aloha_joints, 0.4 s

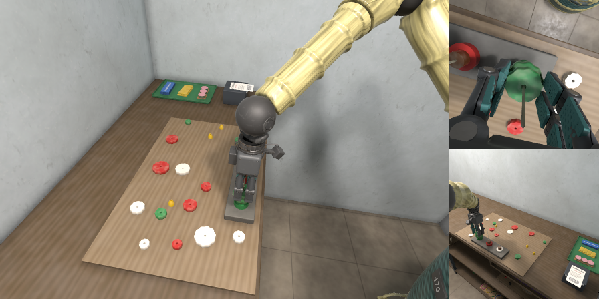R joints 136 27 46 115 -57 -60 47, 639 -70 99, 0 0 -100, -28 96 0, 47. Torso joints 543. Camera 519 374 607, 30 -71 -64, -90 -43 5
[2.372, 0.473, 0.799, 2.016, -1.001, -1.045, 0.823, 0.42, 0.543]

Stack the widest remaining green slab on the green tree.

[2.371, 0.471, 0.797, 2.015, -1.002, -1.042, 0.822, 0.53, 0.543]
